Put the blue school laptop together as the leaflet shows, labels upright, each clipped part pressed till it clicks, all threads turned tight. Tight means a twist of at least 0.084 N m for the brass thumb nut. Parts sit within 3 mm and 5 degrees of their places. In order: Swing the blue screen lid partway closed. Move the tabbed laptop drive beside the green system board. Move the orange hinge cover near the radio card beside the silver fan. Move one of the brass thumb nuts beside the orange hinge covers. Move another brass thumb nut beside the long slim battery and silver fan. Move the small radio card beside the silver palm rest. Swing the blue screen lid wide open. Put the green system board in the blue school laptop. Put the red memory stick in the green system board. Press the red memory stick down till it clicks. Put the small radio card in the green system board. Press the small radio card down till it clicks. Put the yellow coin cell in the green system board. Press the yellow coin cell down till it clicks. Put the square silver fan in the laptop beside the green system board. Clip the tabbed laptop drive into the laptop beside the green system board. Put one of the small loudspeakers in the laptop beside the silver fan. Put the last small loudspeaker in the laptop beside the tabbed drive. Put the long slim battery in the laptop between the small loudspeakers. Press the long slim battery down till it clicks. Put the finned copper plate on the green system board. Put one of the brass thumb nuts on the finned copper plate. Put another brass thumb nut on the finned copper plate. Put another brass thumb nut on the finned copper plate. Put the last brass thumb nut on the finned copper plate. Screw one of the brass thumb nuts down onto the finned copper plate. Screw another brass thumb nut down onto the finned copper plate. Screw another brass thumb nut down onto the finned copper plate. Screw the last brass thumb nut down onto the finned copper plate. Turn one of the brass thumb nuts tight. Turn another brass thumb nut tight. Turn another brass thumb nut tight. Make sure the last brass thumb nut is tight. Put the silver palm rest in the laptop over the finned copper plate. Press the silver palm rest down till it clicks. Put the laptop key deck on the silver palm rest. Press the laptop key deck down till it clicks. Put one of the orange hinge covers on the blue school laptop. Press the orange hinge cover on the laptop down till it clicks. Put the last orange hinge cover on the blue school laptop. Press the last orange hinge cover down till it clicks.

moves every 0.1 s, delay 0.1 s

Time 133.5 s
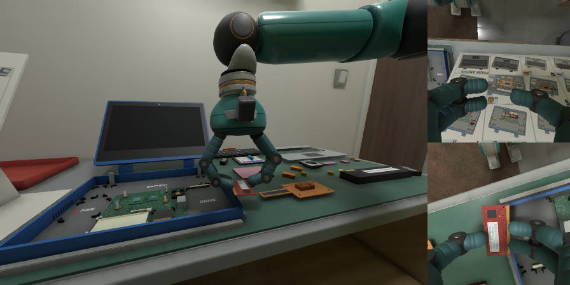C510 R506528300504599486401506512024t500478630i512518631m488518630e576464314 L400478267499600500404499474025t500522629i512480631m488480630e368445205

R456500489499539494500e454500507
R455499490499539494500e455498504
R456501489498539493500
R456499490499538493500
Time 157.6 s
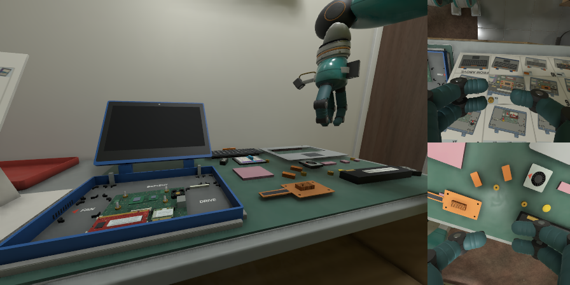C510 R572508334502600492582503557028t500477630i512522631m488522631e622451283 L400478267500600500404499474025t500522629i512480631m488480630e368445205

R539531518504515500500
R538531518503515500500
R536530517503514500500e503502496
R531528514503512500500
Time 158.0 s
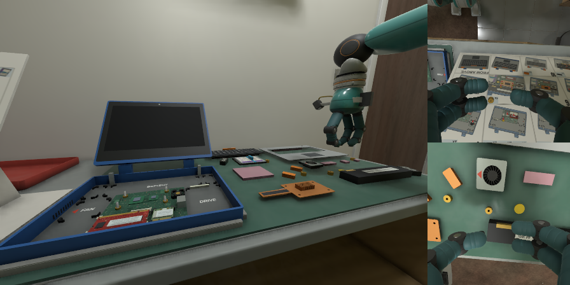C510 R588522343500600496593501536028t500477630i512522631m488522631e624453280 L400478267499600500404499474025t500522629i512480631m488480630e368445205

R520523509503508500500
R509519504
R503511501
hold
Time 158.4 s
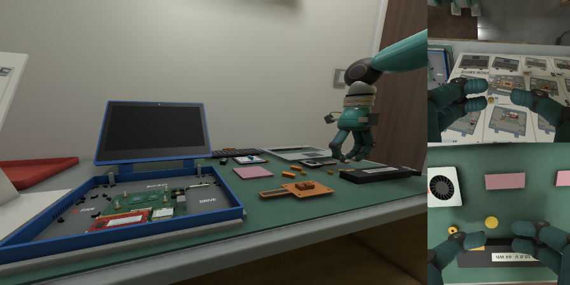C510 R595531346500600499596501527028t500477630i512522631m488522631e624454280 L400478267499600500404499474025t500522629i512480631m488480630e368445205

hold
hold
R497504500
R494509499500501500500
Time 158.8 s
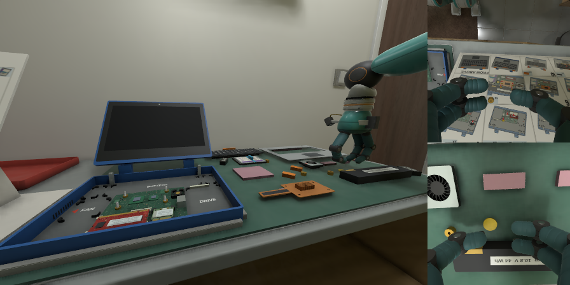C510 R595532346500600500596500527028t500477630i512522631m488522631e624454281 L400478267499600500404499474025t500522629i512480631m488480630e368445205

R493511499
R494510499
R496506499
hold
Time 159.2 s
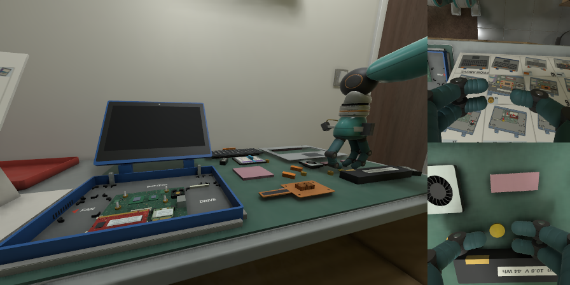C510 R593536346500600499596500526028t500477630i512522631m488522631e624456282 L400478267499600500404499474025t500522629i512480631m488480630e368445205

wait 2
R500501500
R500503501500500499500
R500505501
R500505500
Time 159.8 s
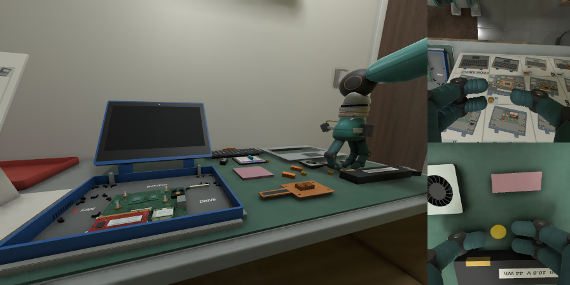C510 R593537346500600499596500526028t500477630i512522631m488522631e624456282 L400478267499600500404499474025t500522629i512480631m488480630e368445205

R501505500
R501505500
R500500500
hold
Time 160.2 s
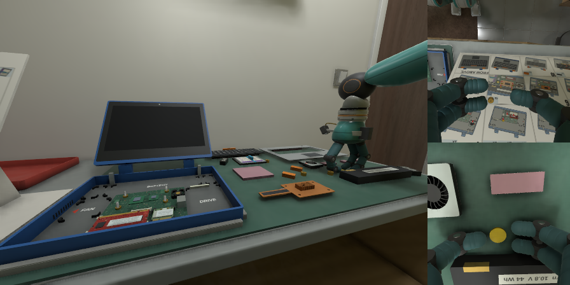C510 R593539346500600500596500526028t500477629i512522631m488522631e624456283 L400478267499600500404499474025t500522629i512480631m488480630e368445205

Rt500499500
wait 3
Rt500503500i500497500m500498500
R500501500t500505500i500495500m500495500
R500502500i500495500
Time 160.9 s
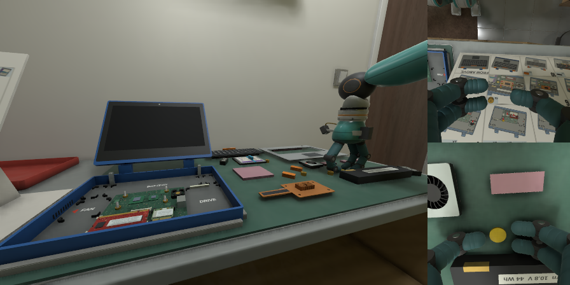C510 R593538346501600499596500526026t500478629i512521631m488521631e624456282 L400478267499600500404499474025t500522629i512480631m488480630e368445205

R500502500t500504500i500495500m500495500
R500503500i500495500m500495500
Ri500495500m500495500
Rt500503500i500495500m500495500
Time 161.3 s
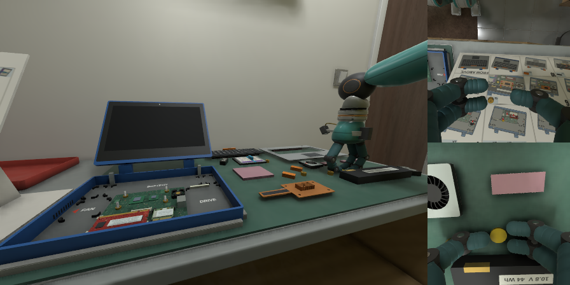C510 R593539346500600500596500526017t500482629i512515630m488516630e624456283 L400478267499600500404499474025t500522629i512480631m488480630e368445205

Rt500503500i500495500m500495500
Rt500504500i500495500m500495500
Rt500499500i500495500m500500501
Rt500501499i500499499m500499499
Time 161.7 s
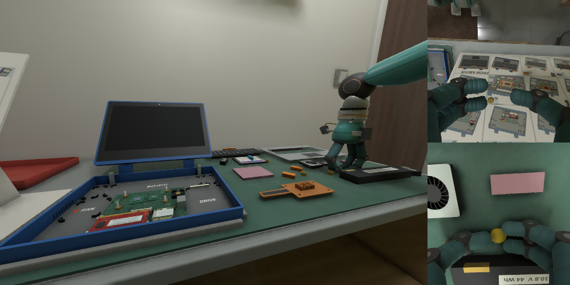C510 R593539346501600500596500526012t500483629i512511631m488512631e624456283 L400478267499600500404499474025t500522629i512480631m488480630e368445205

R500503499t500503498i500498498m500498498
R500502499
Rt500504499m500497499
Ri500497499
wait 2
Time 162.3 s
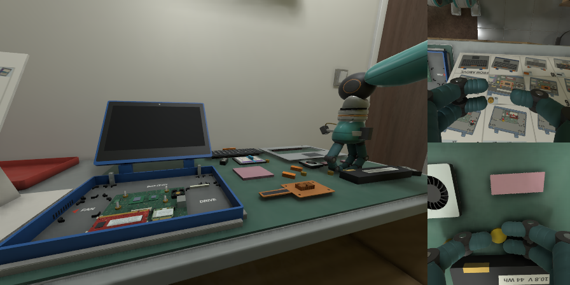C510 R593539346500600500596500526011t500484629i512511630m488512630e624456283 L400478267499600500404499474025t500522629i512480631m488480630e368445205

R500492500
R497483499499499500500
R488476496500496500500
R477475493500493500500
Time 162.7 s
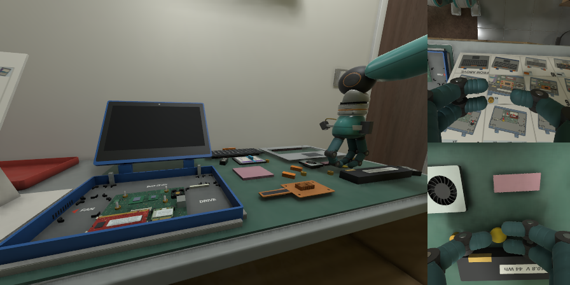C510 R591532345501600499596500529011t500484629i512511631m488512631e624455281 L400478267499600500404499474025t500522629i512480631m488480630e368445205

R464483489499489500500
R452494486498485501500
R447499484498483501500
R447500484498483501500
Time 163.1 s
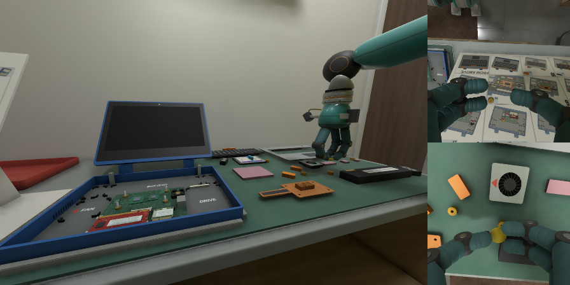C510 R572528339500600498588501548011t500484629i512511631m488512631e621455286 L400478267499600500404499474025t500522629i512480631m488480630e368445205

R447500484498484501500e482503521
R446500484499484501500e479502523
R446500483499483501500e477504524
R447501483498483501500e473506525
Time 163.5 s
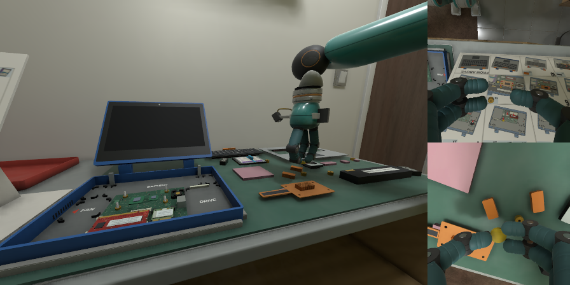C510 R552528332500600497575502566011t500484629i512511631m488512631e614456293 L400478267499600500404499474025t500522629i512480631m488480630e368445205

R447501483498483501500
R447499484499483502500
R447500484499483502500
R447500483499484501500
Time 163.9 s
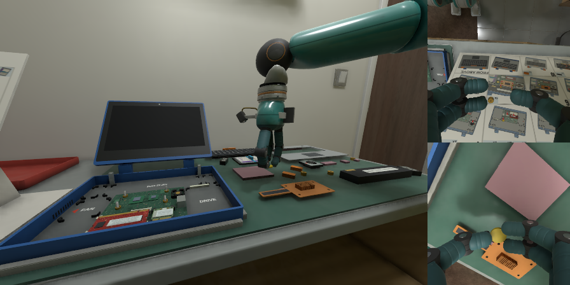C510 R526528323500600494552505585011t500484629i512511631m488512631e597460306 L400478267499600500404499474025t500522629i512480631m488480630e368445205

R447500483499484501500e457503520
R447500483499483502500
R447500483499483502500
R448501484499484502500
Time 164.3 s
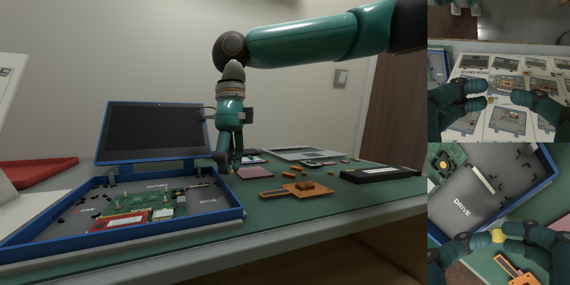C510 R503528316500600493529507595011t500484629i512511631m488512631e577462314 L400478267499600500404499474025t500522629i512480631m488480630e368445205

R450501485499484502500
R456503486499486502500
R471509490499491501500e472505502
R487514495500496501500
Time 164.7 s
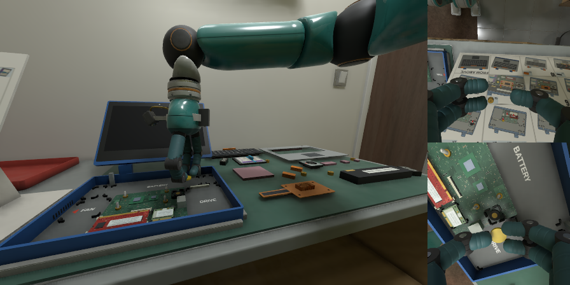C510 R484530310500600491509509599011t500484629i512511631m488512631e559465316 L400478267499600500404499474025t500522629i512480631m488480630e369445205

R496510499
R500504500
R501501500500500500500
hold
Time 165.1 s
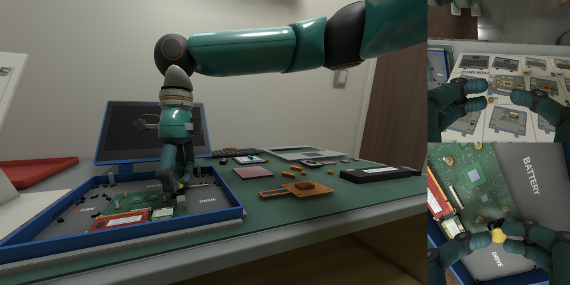C510 R483532309500600491508509599011t500484629i512511631m488512631e558466316 L400478267499600500404499474025t500522629i512480631m488480630e368445205

R500500500
R499502501498500500500
R498503501497500499500
R499504500
R500505500499500500500
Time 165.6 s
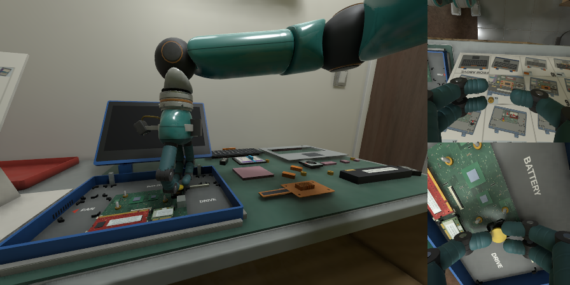C510 R483533310501599489508511599011t500484629i512511631m488512631e557468316 L400478267499600500404499474025t500522629i512480631m488480630e368445205

hold
hold
hold
Rt500502499i500499499m500498499
